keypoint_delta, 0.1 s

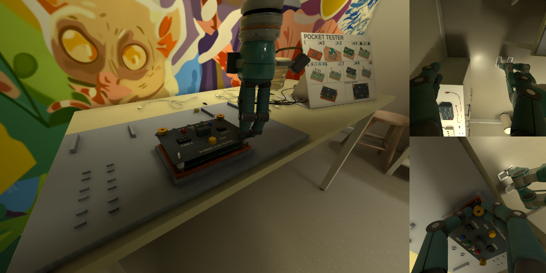R 83 136 265, 0 100 -4, -2 -4 -100, 16, tips 0 -18 144, 12 14 146, -12 17 147. L -557 -178 -147, 0 100 0, 86 0 52, 126, tips 0 75 145, 12 -74 147, -12 -74 147. Base. Head -31 31. Camera 208, 0 51 86, 100 0 0

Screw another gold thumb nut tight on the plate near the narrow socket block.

R500498500500500505500500496t500498500i500501500m500500500 L500500500 B500500500 E501500
